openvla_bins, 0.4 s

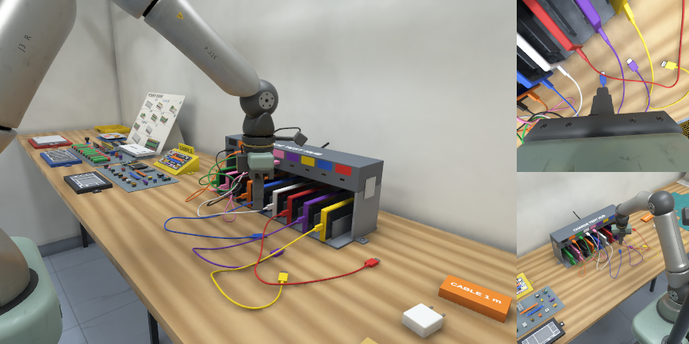R -1 70 709, -1 96 28, 14 28 -95, 0. Base. Camera 344, 1 -96 -28

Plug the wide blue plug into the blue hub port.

127 169 140 128 129 129 68 128 128 128
